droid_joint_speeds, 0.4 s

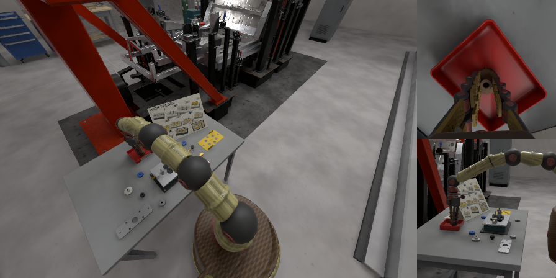R joints -8 61 14 44 0 60 -52, 831 115 38, 0 0 -100, 86 -51 0, 21. Torso joints 257. Base. Camera 39 142 923, 47 -42 -77, -66 -75 1

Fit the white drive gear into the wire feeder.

[0.00, 0.00, 0.00, 0.00, 0.00, 0.00, 0.00, 0.76, 0.000, 0.000, 0.000, 0.000]
